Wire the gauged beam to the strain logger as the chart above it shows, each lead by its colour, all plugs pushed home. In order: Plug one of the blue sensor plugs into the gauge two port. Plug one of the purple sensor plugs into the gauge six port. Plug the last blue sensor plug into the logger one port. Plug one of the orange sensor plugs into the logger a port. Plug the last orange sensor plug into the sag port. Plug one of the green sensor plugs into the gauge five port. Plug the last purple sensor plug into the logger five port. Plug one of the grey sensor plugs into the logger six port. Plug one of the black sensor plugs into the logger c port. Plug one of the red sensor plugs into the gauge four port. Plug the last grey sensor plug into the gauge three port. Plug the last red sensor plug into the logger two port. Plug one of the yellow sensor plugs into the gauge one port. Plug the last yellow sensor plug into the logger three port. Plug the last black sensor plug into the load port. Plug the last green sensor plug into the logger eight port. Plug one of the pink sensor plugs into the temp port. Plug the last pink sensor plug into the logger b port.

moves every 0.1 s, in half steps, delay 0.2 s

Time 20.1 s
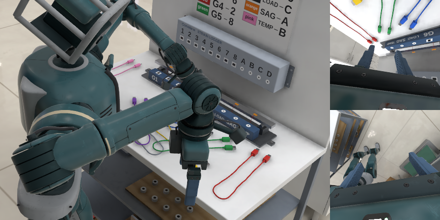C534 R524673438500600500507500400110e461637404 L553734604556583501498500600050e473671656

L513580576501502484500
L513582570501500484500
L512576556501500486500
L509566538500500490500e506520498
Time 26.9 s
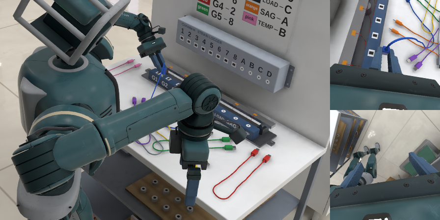C534 R524673438500600500507500400110e461638404 L517751685550571451430500429015e444681660

L519512521
L513514516
L506514508500500502500
L502514502
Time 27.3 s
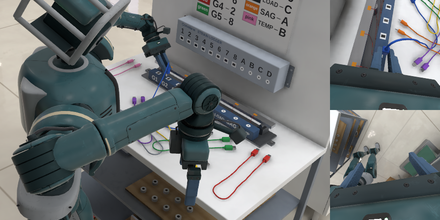C534 R524673438500600500507500400110e461638404 L521753690550570449430499429015e454686660

L502512500
L500512500
L500510500
L500510500
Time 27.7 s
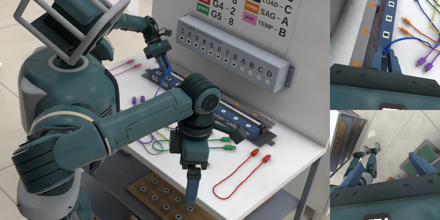C534 R524673438500600500507500400110e461638404 L522756691549571449429498429015e458688659

Le510498500
hold
hold
hold
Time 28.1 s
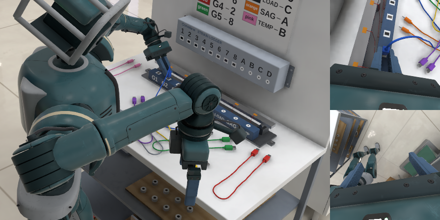C534 R524673438500600500507500400110e461637404 L523757691550571450430499429015e459688659

L498508500
L498512500
L498516500
L498518500
